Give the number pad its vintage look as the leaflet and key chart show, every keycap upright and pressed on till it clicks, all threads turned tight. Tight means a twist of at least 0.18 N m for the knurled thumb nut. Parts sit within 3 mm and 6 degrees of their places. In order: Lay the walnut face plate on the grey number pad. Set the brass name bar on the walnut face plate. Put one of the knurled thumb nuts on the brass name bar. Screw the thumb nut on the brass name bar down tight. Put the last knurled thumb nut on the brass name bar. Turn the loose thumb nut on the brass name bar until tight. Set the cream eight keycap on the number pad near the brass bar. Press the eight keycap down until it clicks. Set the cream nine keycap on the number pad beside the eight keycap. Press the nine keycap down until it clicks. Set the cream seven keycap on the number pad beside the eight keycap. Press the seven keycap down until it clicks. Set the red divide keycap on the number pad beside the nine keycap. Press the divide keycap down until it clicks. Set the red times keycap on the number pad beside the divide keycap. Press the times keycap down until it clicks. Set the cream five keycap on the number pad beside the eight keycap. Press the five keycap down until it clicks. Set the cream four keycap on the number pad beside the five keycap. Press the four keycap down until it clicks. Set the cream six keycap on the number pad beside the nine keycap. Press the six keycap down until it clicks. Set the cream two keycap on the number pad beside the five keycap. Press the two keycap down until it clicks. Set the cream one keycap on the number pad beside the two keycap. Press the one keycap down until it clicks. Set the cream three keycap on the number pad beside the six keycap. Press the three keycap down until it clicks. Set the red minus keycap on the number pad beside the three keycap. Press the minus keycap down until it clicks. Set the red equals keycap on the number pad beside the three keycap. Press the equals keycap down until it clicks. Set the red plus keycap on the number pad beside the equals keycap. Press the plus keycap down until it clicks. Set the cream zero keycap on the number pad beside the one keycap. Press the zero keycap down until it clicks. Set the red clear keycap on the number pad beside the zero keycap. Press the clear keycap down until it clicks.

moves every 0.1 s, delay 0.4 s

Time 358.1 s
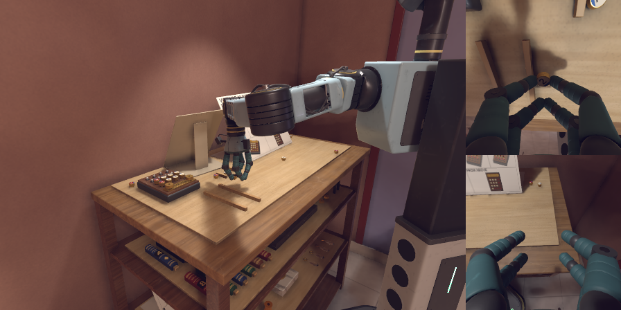C519 R654570560441561553567500575048t519468631i519532631m481532631r481468631e750521491 L506592459507599487566505575013t519515630i519485631m481496631r481507631e520527392

L416487499516436502500e486505519
L415490499516436499500e481501526
L419493502515436495500e477497534
L428497507515436492500e475494540
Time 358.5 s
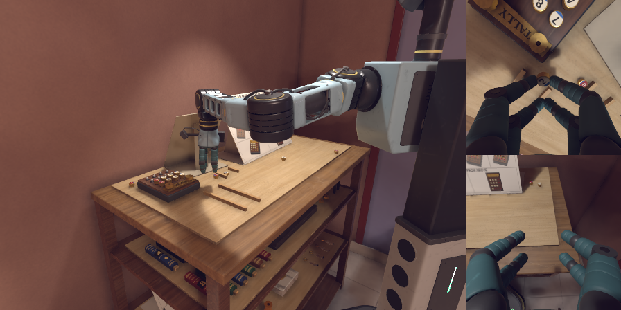C519 R654570560441561553567500575048t519468631i519532631m481532631r481468631e750521491 L478585460497600505492495600013t519514630i519485631m481496631r481507631e520530392

L446502515512438488500
L468507524509441485500
L488509528506449484500
L503511527504460487500
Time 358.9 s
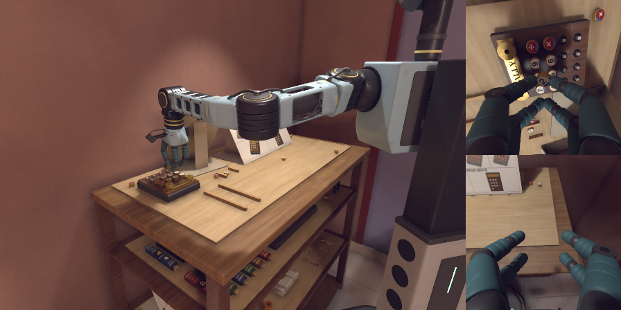C519 R653570560441561553567500575048t519468631i519532631m481532631r481468631e750521491 L451582460493598518429482568013t519514630i519485631m481496631r481507631e515531400

L508509520502474491500
L507506511501486495500
hold
hold
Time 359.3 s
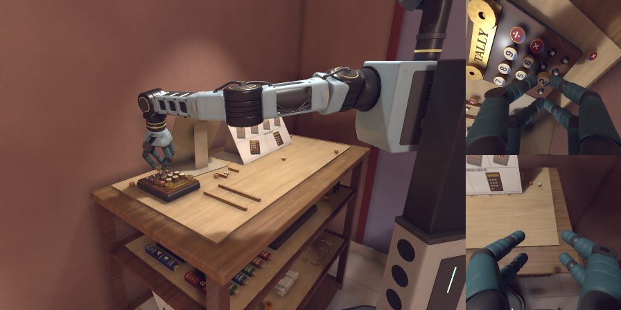C519 R653570560441561553567499575048t519468631i519532631m481532631r481468631e750521491 L440585468496597524401494510013t519514630i519485631m481496631r481507631e508527413

hold
hold
L503501500
L504502500
